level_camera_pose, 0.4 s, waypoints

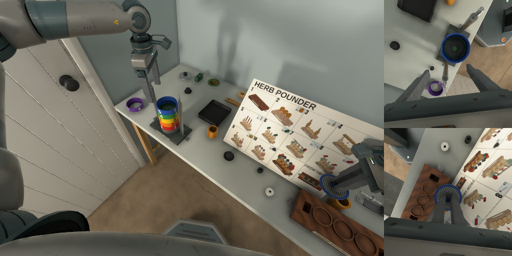R 454 493 157, 1 100 0, 29 0 96, 14. L -158 411 517, 0 100 0, -11 0 -99, 106. Base. Head 8 52. Camera 622, 0 79 61, 100 0 0
R614623289501600500529500596014 L460603379500600500489500401106 B500500500 E500500

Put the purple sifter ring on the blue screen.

R582617314500600500529500596009 L432623401500600500489500401106
